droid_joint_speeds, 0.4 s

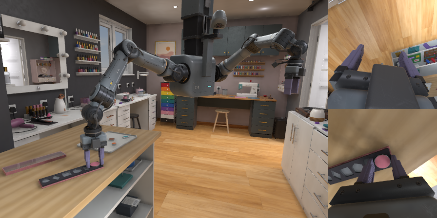R joints 1 112 -66 77 -28 33 91, 157 -793 23, 0 0 -100, 14 99 0, 44. L joints 128 -6 -133 57 -74 56 145, 592 49 311, 0 0 -100, 0 -100 0, 94. Torso joints 558. Base. Camera 914 -1077 401, -74 65 -19, 66 75 2

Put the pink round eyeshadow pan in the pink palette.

[-0.02, 0.12, -0.04, 0.09, 0.09, 0.04, 0.07, 0.52, 0.00, 0.00, 0.00, 0.00, 0.00, -0.01, 0.00, 0.00, 0.002, 0.000, 0.000, 0.000]
